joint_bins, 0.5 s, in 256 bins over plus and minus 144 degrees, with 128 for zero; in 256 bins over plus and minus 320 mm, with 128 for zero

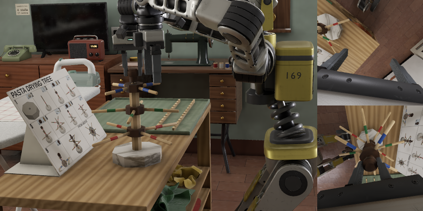R joints 111 -6 -86 63 -72 101 -27, 429 93 1093, 0 0 -100, 99 16 0, 34. L joints 6 117 21 115 -53 100 -122, 299 345 1135, 0 0 -100, -42 91 0, 110. Torso joints 382. Base. Camera -48 1684 1391, 24 -94 -24, -97 -23 -4

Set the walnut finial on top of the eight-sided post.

129 128 127 128 130 127 148 0 128 128 128 128 128 128 128 255 128 128 128 128
